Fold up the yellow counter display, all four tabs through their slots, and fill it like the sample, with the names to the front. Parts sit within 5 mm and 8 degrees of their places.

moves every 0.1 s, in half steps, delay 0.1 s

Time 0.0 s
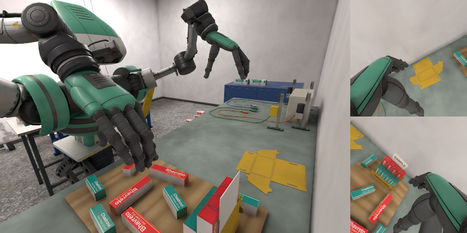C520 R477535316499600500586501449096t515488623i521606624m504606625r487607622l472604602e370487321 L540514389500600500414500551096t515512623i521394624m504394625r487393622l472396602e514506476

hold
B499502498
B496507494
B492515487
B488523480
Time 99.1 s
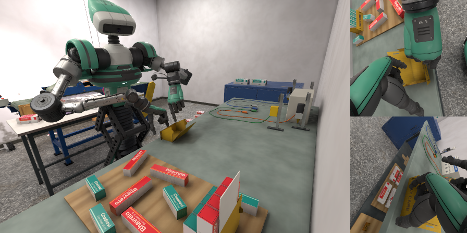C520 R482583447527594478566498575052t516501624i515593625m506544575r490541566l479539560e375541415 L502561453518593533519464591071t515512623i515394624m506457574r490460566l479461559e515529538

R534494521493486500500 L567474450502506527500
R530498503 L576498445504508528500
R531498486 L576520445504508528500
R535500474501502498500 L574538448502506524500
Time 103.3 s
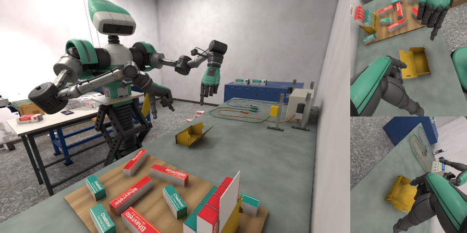C520 R487554422529593477562501578071t515488623i515604624m506544575r490541566l479539560e381529407 L534545445495593536535468588071t515512623i515394624m506457574r490460566l479461559e516511522

L498498503
hold
hold
hold
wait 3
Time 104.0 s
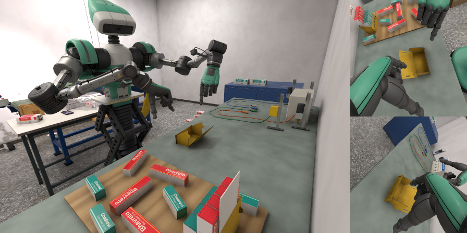C520 R487554423529593477562501578071t515488623i515604624m506544575r490541566l479539560e380529407 L534545446495593536535468588071t515512623i515394624m506457574r490460566l479461559e516511523

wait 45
R503510512t500506501i500498500 L510504490500500497500
R506522525t500509501i500493501 L521512478496500495500
R512536537i500492501 L525522464494502491500
R518544539t500506500i500499499 L528532453494502485500
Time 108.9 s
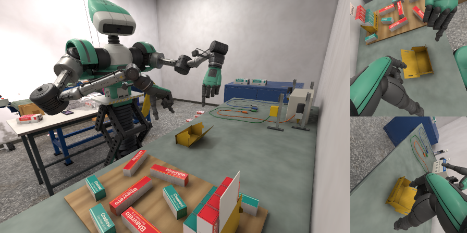C520 R488559427528593477562501578058t516496624i515594627m506544575r490541566l479539560e382531408 L537547442498594534534469589072t515512623i515394624m506457574r490460566l479461559e514510519

R526554545501498498500t500505500 L522544444492504481500
R532558544e525524516 L517556440490504480500
R539562542 L511566446489504482500
R544560535498498499500 L505572454492502484500
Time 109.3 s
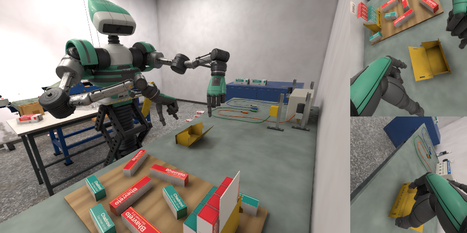C520 R495570436529593477562500579053t516501624i515593627m506544575r490541566l479539560e387536412 L541558430510595528533470590072t515512623i515394624m506457574r490460566l479461559e508509510

R541556526i500507498 L501570468494502491500
R538546513t500512501i500497501m500500498r500500498l500500499 L498560479496500495500
R529534502t499500500i500507498m500500499r500499500l500499500 L497548490
R521522496i500504498m500500501l500499500 L495536496
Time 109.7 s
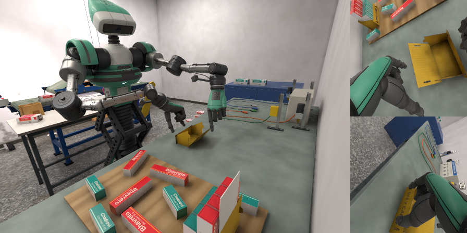C520 R502581439529593477561500579047t515507625i515593627m506544573r491540565l479539559e394540416 L541571426514595526532470590072t515512623i515394624m506457574r490460566l479461559e502511505

R511510496i500503498m500500501 L497518500
Rt500497500i500497499
Rt500502500i499497500l500501500
Rt501519500i500482501m500500498r499501498l500501498 L500500500
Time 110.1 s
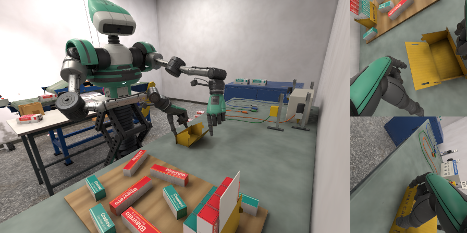C520 R504582438529593477561500579053t515501624i515594625m506544574r491540566l479539560e395541416 L541573426515595526532471590072t515512623i515394624m506457574r490460566l479461559e502512505

Rt500499500i500498500m500499500r499501500l500501500
R500500500t500495500m500500501
R501500498i500508499m500500501r500500501
R506500495 L494498505500502500500
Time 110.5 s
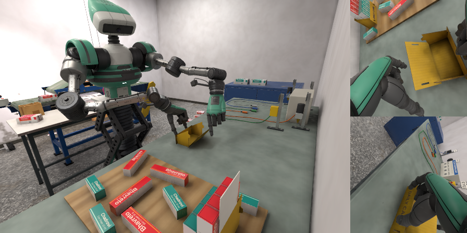C520 R504582438529593477561500579050t515502625i515592625m506543575r490540566l478540560e395541416 L541574426515595526532471590072t515512623i515394624m506457574r490460566l479461559e502512504

R510498490 L488498509
R513498490 L488500513
R510498493 L490498510
R505498496 L488496509
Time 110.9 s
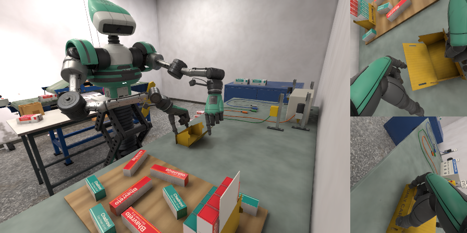C520 R506582436529593477561500579052t515501625i515592625m506544574r490540566l478540560e397540417 L539573427515595526532471590072t515512623i515394624m506457574r490460566l479461559e505516510

R502500497 L488492506
L488492509
L487492510
L486494512501498506500
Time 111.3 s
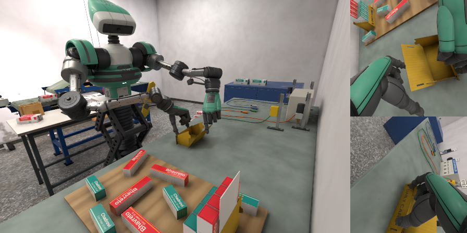C520 R506582436530593477561500579052t515501625i515592625m506544574r490540566l478540560e398540417 L536572429515595526532471590072t515512623i515394624m506457574r490460566l479461559e508518514

L485496514504498511500
L484502515507496518500
L481506516507494520500
L484512515507494520500
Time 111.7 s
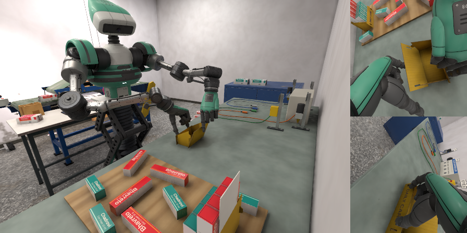C520 R506582436530593477561500579052t515501625i515593625m506544574r490540566l478540560e398540417 L533572432504596529533471590072t515512623i515394624m506457574r490460566l479461559e508519514

L485512514507494518500
L488510509505496514500
L491506506
L495502504500500503500
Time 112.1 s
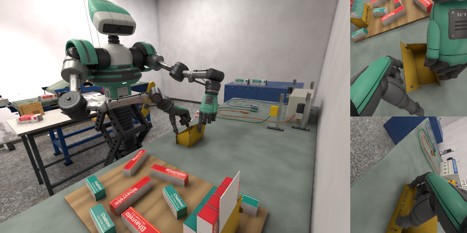C520 R506582436530593477561500579052t515501625i515593625m506544574r490540566l478540560e397540417 L530574434494594532533471590072t515512623i515394624m506457574r490460566l479461559e507520514

hold
hold
hold
L499502502502498501500
R501498498 L495502504503498502500
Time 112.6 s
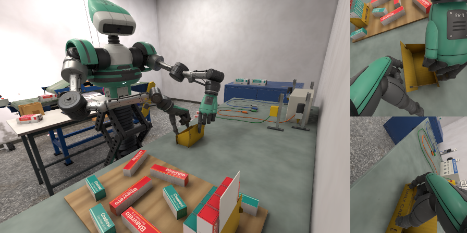C520 R506582436530593477561500579052t515501625i515593625m506544574r490540566l478540560e397540417 L529574434493594533533471590072t515512623i515394624m506457574r490460566l479461559e507520514

R502498497 L492502507504498505500
R504498498 L492500507e506498505
R504500498 L494500505
L494500505502500501500
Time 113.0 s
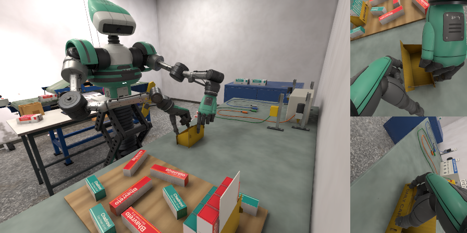C520 R507582436529593477561500579052t516501625i515592625m506544574r490540566l478540560e398540417 L528574436491594534532470590072t515512623i515394623m506457574r490460566l479461559e508520515

R502500497 L494502505
hold
Rt498500499 L498500503500500500500
Ri499500500 Li503502501
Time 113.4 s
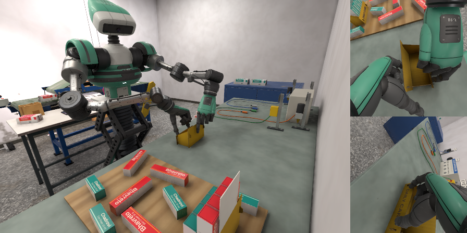C520 R507582435529593477561500579052t517501625i516593625m506544574r490540566l478540560e398540417 L527574436490593534532470590072t515512623i514393623m506457574r490460566l479461559e508521516

Rt497500499 L499502502
hold
Rt496501500i498500500
Li503503501
R501500498498500499500
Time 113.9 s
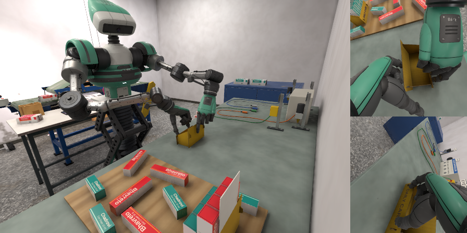C520 R507582435529593477561500579052t516501624i515593625m506544574r490540566l478540560e398540417 L528574436490593534531470590072t515512623i514393623m506457574r490460566l479461559e508521516

hold
R502498497t496501500 Li503503502
hold
Rt496501501
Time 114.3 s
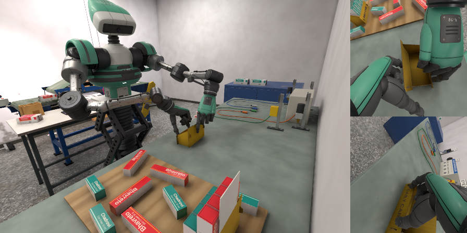C520 R507582435530593477561500579052t516501624i515593625m506544574r490540566l478540560e398540417 L528574436490594534531470590072t515512623i515394623m506457574r490460566l479461559e508521516

R500498500 L498502499
R499498502t496500500 L502502497
R495500504498502499500t497499500 L508500493500504500500i503503501
R491500506t500504500i501494501m500500499r500500499l501500499 L512500491
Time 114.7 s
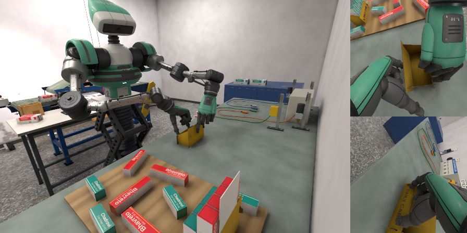C520 R507582436530592476561500579052t513501625i514593625m506544574r490540566l478540560e398540417 L528574435490593534532470590071t515512623i517396624m506457574r490460566l479461559e507520514

R484498508t501505501i501494501 L512492491i501501500
R472492507t502498501i501501501 L511478496i498498499
R461480498t501488499i500513499l500499500 L513460500i497497499
R451464478t501484497i500517497m500500501r500500501 L516444505
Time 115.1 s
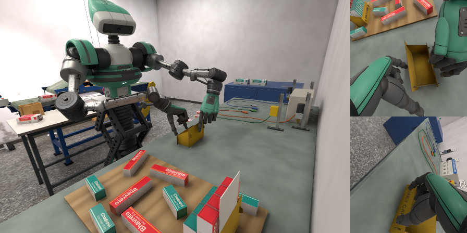C520 R502580436530592476562500579054t515499626i515594626m506544574r490540565l479539559e393540415 L531571434490593534533471590071t515512623i516396624m506457574r490460566l479461559e507516511

R447446460l500500501 L519430514
R449428444 L521418526
R457420440 L521416536
R468422449t500499500 L517424538
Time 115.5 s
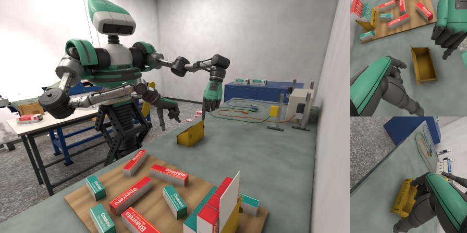C520 R492567426530592476562500579070t515488623i515602625m506544574r490540566l479539560e383534410 L535555439491594534533471590071t515512623i515395624m506457574r490460566l479461559e511511515

R479430464502500501500 L513440532
R490444480 L509454524
R496460489 L506468515
hold
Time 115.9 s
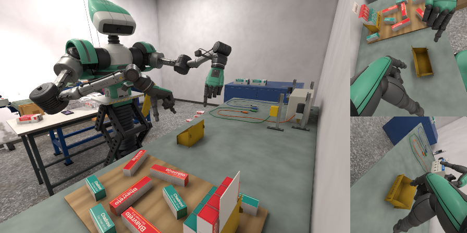C520 R489555421530592477562500579070t515488623i515602625m506544574r490540566l479539560e381529407 L538545444491594534533471590071t515512623i515395624m506457574r490460566l479461559e514509519

R500494500 L500496503
hold
R500498500
hold
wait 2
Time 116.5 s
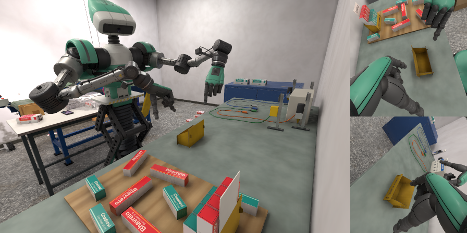C520 R489554421530592477562500579071t515488623i515603625m506544574r490540566l479539560e382529407 L538544444491593534533471590071t515512623i515395624m506457574r490460566l479461559e514509520

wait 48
Rm500500501
Ri503502500m499501513
Ri506502500m499515536
Ri507501500m499547547
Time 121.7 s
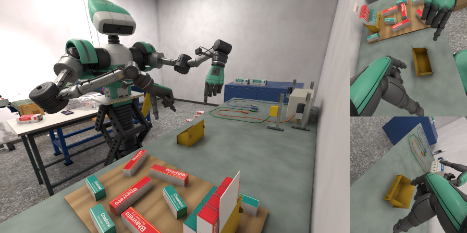C520 R489554421530592477562500579072t515488623i517605624m506543582r490540566l479539560e382529407 L538544444491593534533471590071t515512623i515395624m506457574r490460566l479461559e514509520

Ri506500500m501559536
Ri503500500m501543514
Rm501524501
hold
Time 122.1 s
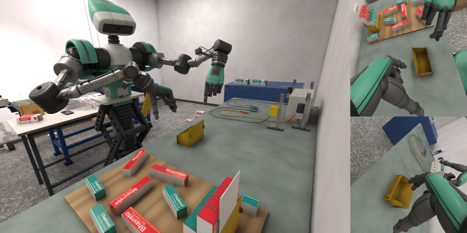C520 R489554421530592477562500579096t515488623i524606624m506600626r490540566l479539560e382529407 L538544444491593534533471590071t515512623i515395624m506457574r490460566l479461559e514509520

hold
hold
Li501500500m500500501
Li503500500m499498514
Li506499500m499484536
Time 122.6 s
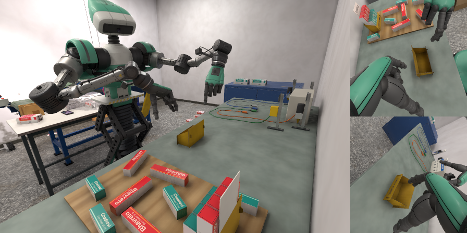C520 R489554421530592477562500579096t515488623i524606624m506606625r490540566l479539560e382529407 L538544444491593534533471590071t515512623i516395624m506457575r490460566l479461559e514509520

Li507499500m499453547
Lm501442535
Li503500500m501460516
Lm501479501
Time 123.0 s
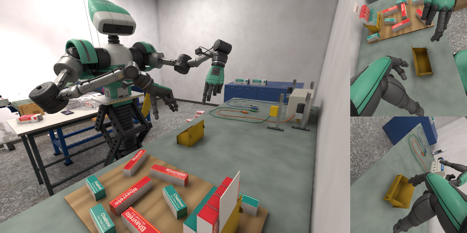C520 R489554421530592477562500579096t515488623i524606624m506606625r490540566l479539560e382529407 L538544444491593534533471590096t515512623i523394624m505408625r490460566l479461559e514509520

Lm501490499
hold
Lm500496500
B501497503
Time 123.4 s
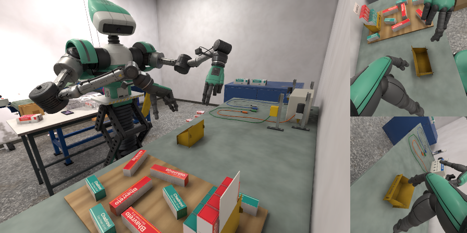C520 R489554421530592477562500579096t515488623i524606624m506606625r490540566l479539560e382529407 L538544444491593534533471590096t515512623i524394624m507394625r490460566l479461559e514509520

B505488512
R500500497 B511476526
B517464538
B521454548
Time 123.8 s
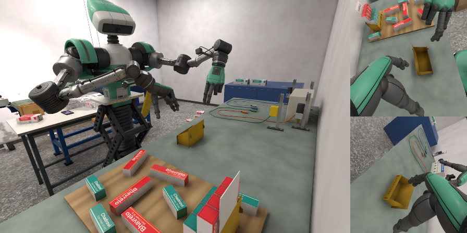C520 R492554420531592477558501582096t515488623i524606624m506607625r490540566l479539560e386529396 L539544445489594533528471591096t515512623i524394624m506393625r490460566l479461559e512509517

B525446556
B528442562
B529440564
B528441563
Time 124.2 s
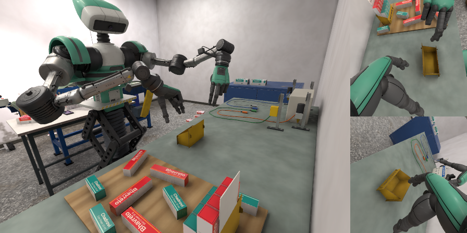C520 R500554408534592483544500590096t515488623i524606624m506607625r490540566l479539560e401529369 L543544441484594531513470595096t515512623i524394624m506393625r490460566l479461559e504509509

B527444560
B524450554
R500498503 L500500503 B520458545
B515468534
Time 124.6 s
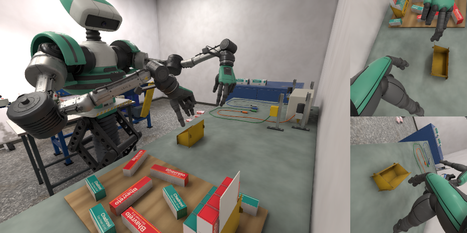C520 R512555400536593489529500596096t515488623i524606624m506607625r490540566l479539560e419529346 L549544439479593529498470595096t515512623i524394624m506393625r490460566l479461559e499509501

B509480521
B503492509
hold
hold
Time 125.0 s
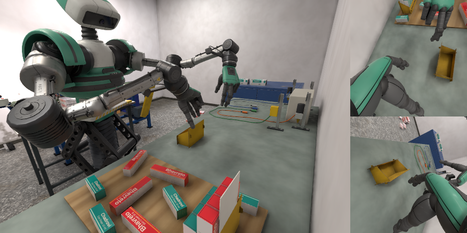C520 R516555398537593491523500597096t515488623i524606624m506607625r490540566l479539560e424529341 L551545439477593528493470595096t515512623i524394624m506393625r490460566l479461559e498509499

hold
hold
hold
hold
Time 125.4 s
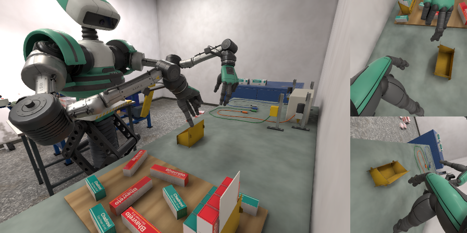C520 R516554399537592491523500597096t515488623i524606624m506607625r490540566l479539560e424529341 L550544440477594527493471595096t515512623i524394624m506393625r490460566l479461559e498509499

hold
hold
hold
hold
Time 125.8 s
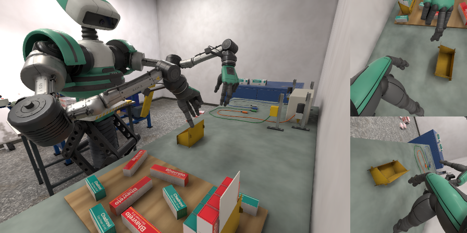C520 R516554399537592491523500597096t515488623i524606624m506607625r490540566l479539560e424529341 L550544440477594527493471595096t515512623i524394624m506393625r490460566l479461559e498509499

hold
hold
hold
hold
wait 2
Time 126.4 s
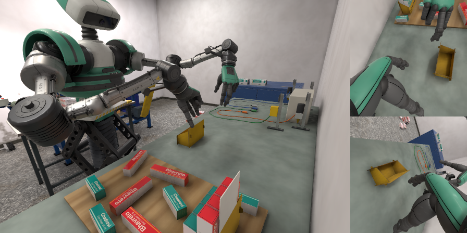C520 R516554398537592491523500597096t515488623i524606624m506607625r490540566l479539560e424529341 L550544440477593527493471595096t515512623i524394624m506393625r490460566l479461559e498509499

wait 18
R492496484498514499500t500509501i500492501m500495500
R484494465498528496500t500515501i500486501m500490500
R473498442496538495500t500516501i500486501m500488500
R465506424496542495500t500513500i500488500m500488500
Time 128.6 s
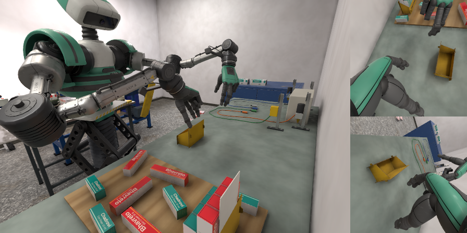C520 R513554392537592484539501592079t515501624i523593625m506597625r490540566l479539560e417527338 L551544440477593527493471595096t515512623i524394624m506393625r490460566l479461559e498509499

R459514404496544495500t500514500i500488500m500488500
R455520396496546495500t500507500i500489500m500488500
R455526394495546494500t500506500i500495500m500488500
R457530395495546494500t500503500i500496500m500495500
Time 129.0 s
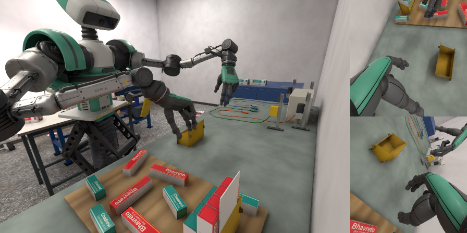C520 R504557371533589470566501575054t515512624i523580625m506583625r490540566l479539560e398518331 L550544440477593527493471595096t515512623i524394624m506393625r490460566l479461559e498509499

R457534395496544495500m500496500
R459538399495542496500t500508499i500495499m500497499r500500499l500500499
R463542412495536496500t500501500i500499500m500498500r500500499l500499500
R472544431497528498500t500506500i500497500m500496500l500500499
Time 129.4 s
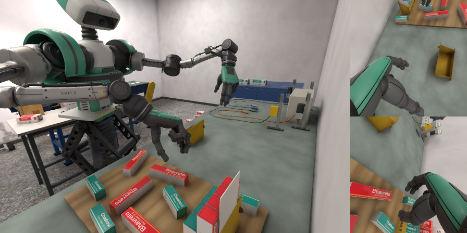C520 R495565350526587458585500553044t515518624i523576625m506578625r490540566l478539559e386506328 L550544440477594527493471595096t515512623i524394624m506393625r490460566l479461559e498509499

R481542456498516499500t500497501i500502501m500500501r500500501l501500500
R489536474498508499500
R496522489i500502500
hold
